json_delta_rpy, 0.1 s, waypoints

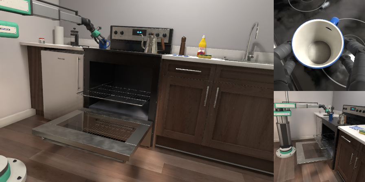R 241 1055 973, 38 60 -71, 84 -54 0, 71, tips 18 -46 147, 18 41 147, -18 41 147, -18 -44 147. Camera 1174 -612 951, -29 93 -24, 95 31 8

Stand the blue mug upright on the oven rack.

{"arm": {"position": {"x": -0.4, "y": -1.4, "z": 10.4}, "rotation": {"roll": 0.3, "pitch": -0.1, "yaw": 0.0}, "grip": 0.42, "thumb": {"thumb_x": 0.0, "thumb_y": 25.0, "thumb_z": -4.1}, "index": {"index_x": 0.0, "index_y": -35.5, "index_z": -9.2}, "middle": {"middle_x": 0.0, "middle_y": -35.5, "middle_z": -9.2}, "ring": {"ring_x": 0.0, "ring_y": 35.7, "ring_z": -8.1}}}
